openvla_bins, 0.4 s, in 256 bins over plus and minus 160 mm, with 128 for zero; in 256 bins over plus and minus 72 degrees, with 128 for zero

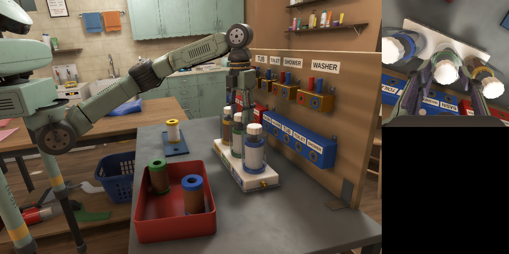R 166 -42 762, 8 93 35, -55 -25 80, 52. Base. Camera 435, -9 -93 -35

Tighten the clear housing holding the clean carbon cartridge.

128 128 128 122 64 104 70 128 128 128
